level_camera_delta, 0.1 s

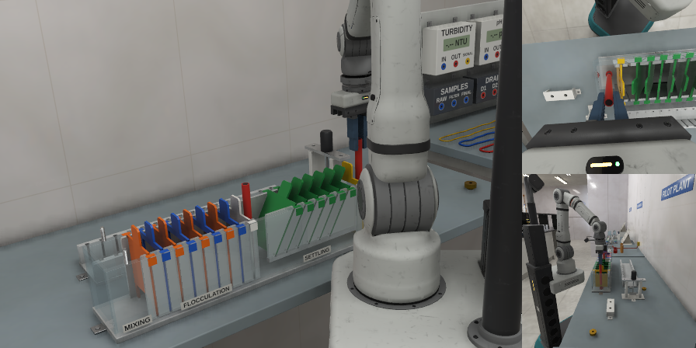R 185 412 1268, 0 100 0, -83 0 -55, 15. Base. Camera 1422, -2 35 94, 100 7 0

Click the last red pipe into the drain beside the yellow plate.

R500516501500500500485
